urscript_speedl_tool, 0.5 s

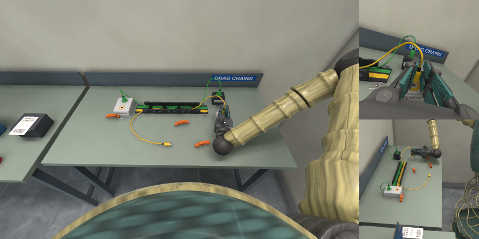R 239 584 562, 22 4 97, 98 0 -22, 14. Base. Head -8 50. Camera 667, 0 76 65, 100 0 0

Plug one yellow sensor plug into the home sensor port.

speedl(in_tool([-0.047, 0.000, 0.002, 0.00, 0.00, 0.00]), a=5)
rq_move(254)
set_base([0.000, 0.000, 0.000])
set_head([0.00, 0.00])
